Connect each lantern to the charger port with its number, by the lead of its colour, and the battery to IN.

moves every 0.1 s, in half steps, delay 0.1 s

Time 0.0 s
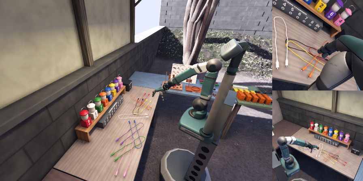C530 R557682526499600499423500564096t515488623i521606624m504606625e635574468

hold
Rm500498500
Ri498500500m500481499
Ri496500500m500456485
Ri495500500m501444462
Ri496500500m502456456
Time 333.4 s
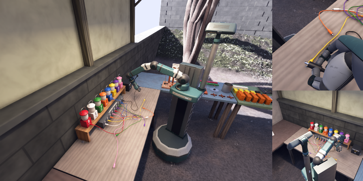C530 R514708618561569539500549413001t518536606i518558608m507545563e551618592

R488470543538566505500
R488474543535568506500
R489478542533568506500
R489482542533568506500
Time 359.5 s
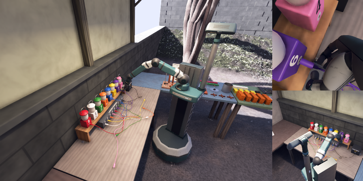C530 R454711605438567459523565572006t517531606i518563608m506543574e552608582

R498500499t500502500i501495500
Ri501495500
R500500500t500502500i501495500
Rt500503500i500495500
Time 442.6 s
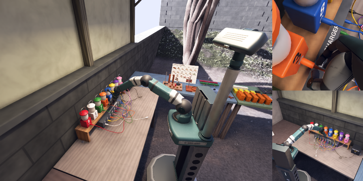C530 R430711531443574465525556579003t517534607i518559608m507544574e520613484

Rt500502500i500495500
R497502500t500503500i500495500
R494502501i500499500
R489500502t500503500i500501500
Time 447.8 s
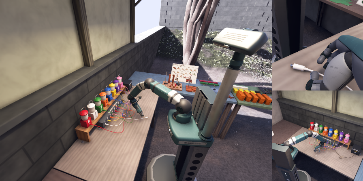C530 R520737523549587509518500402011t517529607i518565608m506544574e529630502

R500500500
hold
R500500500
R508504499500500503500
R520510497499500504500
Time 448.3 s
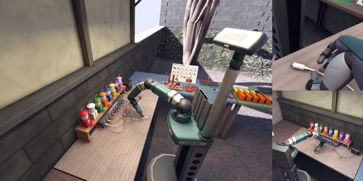C530 R521738523549587509518500402011t517529607i518565608m506544574e529629502

R536520494499498509500
R546530491498498513500
R542534493499498512500
R529534494499498509500
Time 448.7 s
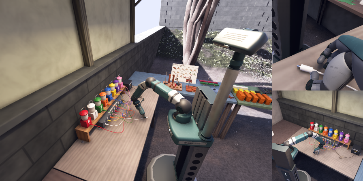C530 R529743522542590508519500402011t517529607i518565608m506544574e533627505

R515530496
R506522499
R501512498
R500508500
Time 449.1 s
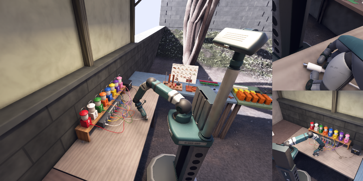C530 R531748521540591508520500402011t518529606i518565608m506544574e534629506

hold
hold
Rt499504500i500495500
hold
hold
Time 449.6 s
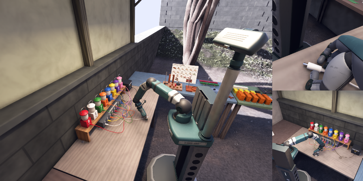C530 R531748521540591508520500402009t518530606i518564607m506544574e534629506

Ri500496501
R500506497t499502501i500496501
Ri500496501
Rt500503501i501496501
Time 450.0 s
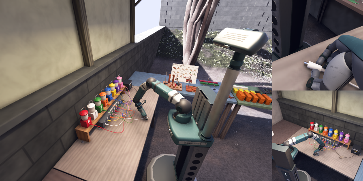C530 R531748521540591508520500402004t518533606i518559607m506544574e534629506

Rt500499500i500499500
Rt500505497i501495497m500500499
Rt501511494i502490494m500500497
Rt501516492i502487492
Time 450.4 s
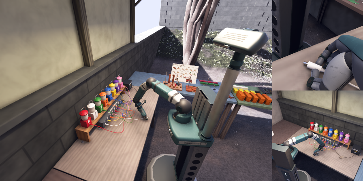C530 R531748521540591508520500402002t518533605i519557607m506544573e534629506

R500502500t501514493m500500497
R500496500t501515493i501486493m500500497
R497484500501502498500m500500497
R494470498505504496500t502513493i499488493m500500497
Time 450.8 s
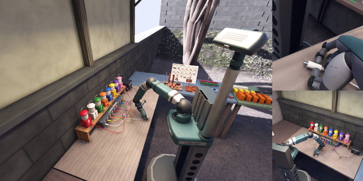C530 R531748521540591508519500402000t517535606i521556607m506544569e534628505

R487452493514512491500t502509496i500492496m500500497
R481442486525522486500t502506497i500495497m500500497
R475448480536534481500t502507497i501494497m500500497
R474462474542544479500t501509495i501492495m500500497
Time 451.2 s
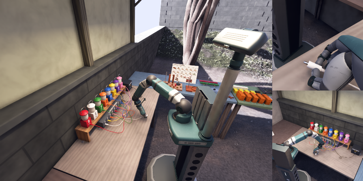C530 R528737520548586515508513401001t518535606i519557607m506544566e532617500

R478474472542550479500t501511494i501490494m500501498
R478482472543552482500t501512493i502489493m500501498
R478486472541554485500t502514493i503488493
R478486469541554488500t502515492i503486492
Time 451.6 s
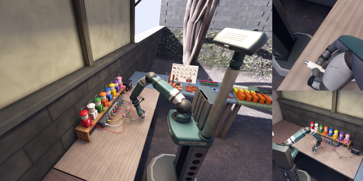C530 R523731513566572519477544413001t518535606i519556607m506545563e530610494

R476488465540556489500
R474488461539556491500t501516491i503485491
R472486457536556494500
R470486453534556495500
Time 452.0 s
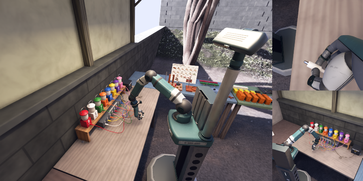C530 R518728504578562509452568445000t518535606i519556608m507545563e528603487

R468486449531556498500
R464486447532556501500
R462484447529558504500
R460484449526558504500
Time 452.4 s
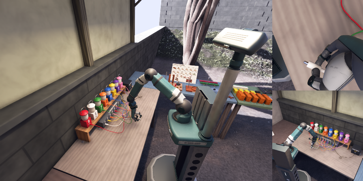C530 R510725492578562491438577486000t518535606i519556608m507545563e527596478

R459484451524558508500
R456482451523560509500
R454482454520560510500
R451482459516562512500
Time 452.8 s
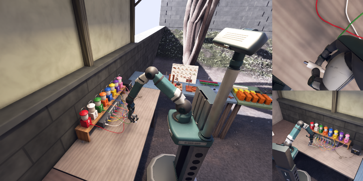C530 R500722480566569471437572527000t518535606i519556608m507545563e528590469

R447480464515564513500
R445478467512564514500
R442480471509564514500
R440480474507566517500
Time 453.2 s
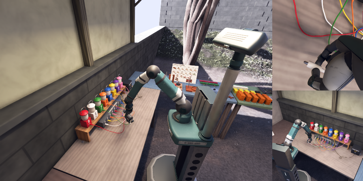C530 R487718472541578453451562561000t518535606i519556608m507545563e529586463

R435480477504566518500
R430478481501566518500
R419478486499566519500
R409478493496566519500
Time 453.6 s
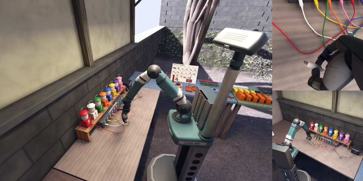C530 R471714467504582443478556580000t518535606i519556608m507545563e529584458

R398480505495568521500
R388484518492568521500
R387490529490562520500
R388496535490552517500
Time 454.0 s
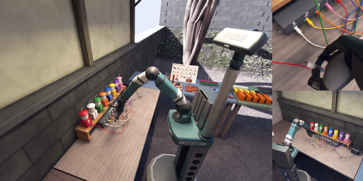C530 R447710469465577447510559580000t518535606i519556608m507545563e524590458

R393502536493536513500
R401508534495520506500
R423510528t503516491
R446508520
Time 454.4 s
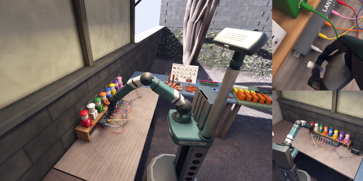C530 R425710476449572453523564573000t518535606i519556608m507545563e515603460

R469504512
R485502507t502512494i502488493
R495502504t502508496i501492496m500501499
Rt501507497i501493497
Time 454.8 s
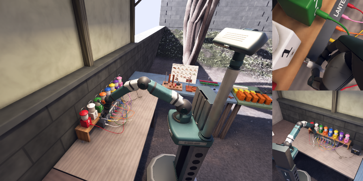C530 R419711478449572454523564573000t519535606i519556608m507545563e513607461

R500500500
hold
hold
hold
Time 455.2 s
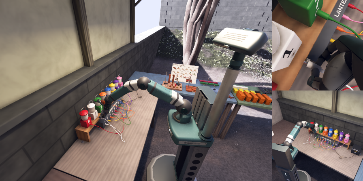C530 R418711478448572454523564573001t519535606i519557608m506546562e513607461

hold
hold
R499500502
R492498504500502503500
R483498507499504504500
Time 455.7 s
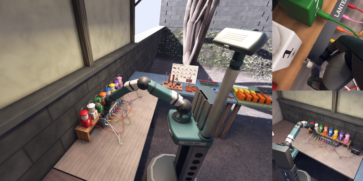C530 R418711479448572454523564573001t519535606i519556608m506546562e513607461

R477498511499504504500
R477498511500502503500
R481498509
R486500505
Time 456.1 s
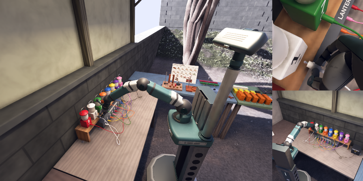C530 R414711481445571455523564573001t519535606i519556608m506546562e512611462

R489500505
R490498503
R493498503t501508496i501492495m500499501
Rt502510495i502490494
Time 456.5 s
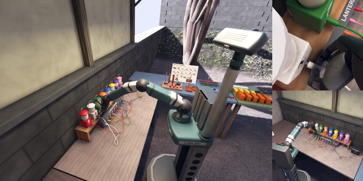C530 R412711481445571455523564573001t518535606i518557608m506546562e511613462

Rt502511494i502489493
Rt502513493i502488492
R494500501t503517490i504484489
R490498500t504525483i505477482m500500501
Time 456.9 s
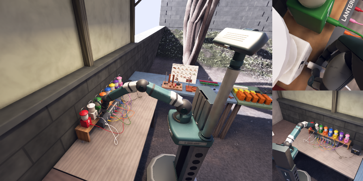C530 R412711481445571455523564573001t518535606i521557608m507545563e511613462

R484494501t505526482i503475479
R482494501t506527482
R479494502t506526482m500500499
R478492504
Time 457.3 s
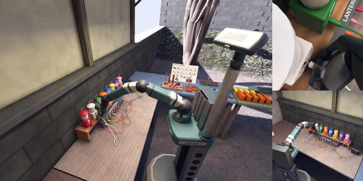C530 R410711481446571455524564573000t517536606i518557608m506545563e510615462

R475492504t505526481
R479494502
R483492500
hold
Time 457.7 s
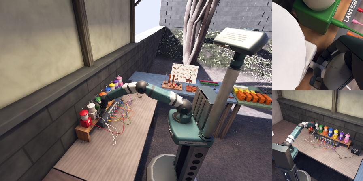C530 R409710482446571455524565573000t516537605i518558608m507545562e510616462

hold
Rt503514492i503484491
R486494499t500499500i500499500
R488496499t500498500i500502500
R496500499t501495502i499503500
R508506496500500500500t500491501i499506499m500499503
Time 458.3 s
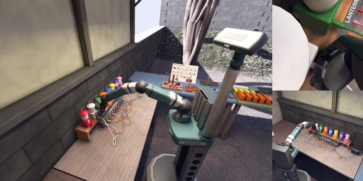C530 R408710482445570455523565573001t516537605i518561609m507545562e509616462

R519506494499502502500t501490501i499506499m500499507
R526508492499504504500t501495500i499506499m500499509
R527508493499504504500m500499507
R523510492499504504500t501501500i499505500m500500505
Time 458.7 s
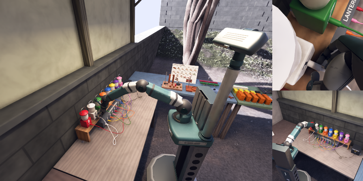C530 R412711481443569456523565572011t516528606i518564607m507543570e511611461

R512504494i500501500
Ri500498500m500501502
R501498498
hold
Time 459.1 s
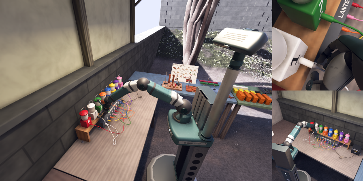C530 R414712480441568457523565572011t517528606i517566607m507544573e512609461

hold
R500500500
hold
R503500500
R508496503
R515488506500502500500
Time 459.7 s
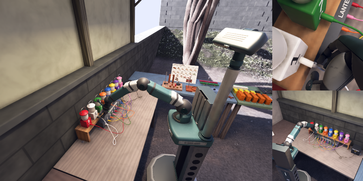C530 R414712480441568457523565572011t517529606i517565607m507544574e513608461

R526482509
R540472509
R555462506503496502500
R570454492509484504500
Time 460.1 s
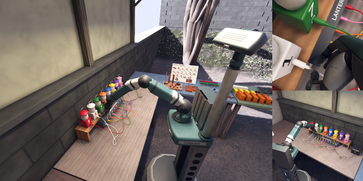C530 R421707482440568458523565572011t517529606i517565607m507544574e518599461

R581452477514474505500
R587452465518464506500
R591452457521458508500
R590452454523456509500
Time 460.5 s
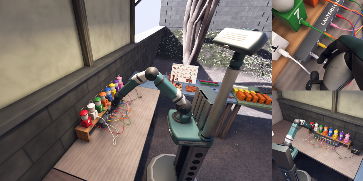C530 R439697476446570453503557582011t517529606i517565607m507544574e532581457

R583456457523460506500
R561468467516470505500
R538480478510482503500
R515492489504490501500
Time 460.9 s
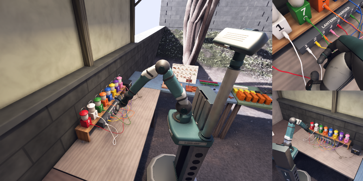C530 R455688469454575451479544587011t517529606i517565607m507544574e544572453

R504498495
hold
hold
hold
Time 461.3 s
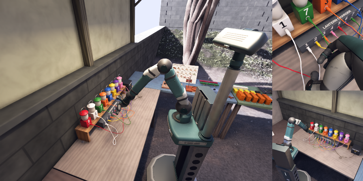C530 R456688468456575451477543587011t517529606i517565607m507544574e545571453

hold
hold
hold
hold
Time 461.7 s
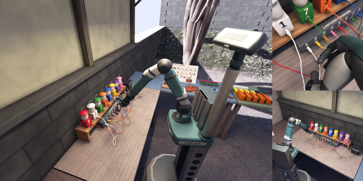C530 R456688468456575451477543587011t517529606i517565607m507544574e545571453

hold
R500500500500500500500
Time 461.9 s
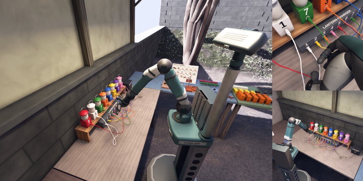C530 R456688468456575451477543587011t517529606i517565607m507544574e545571453

done
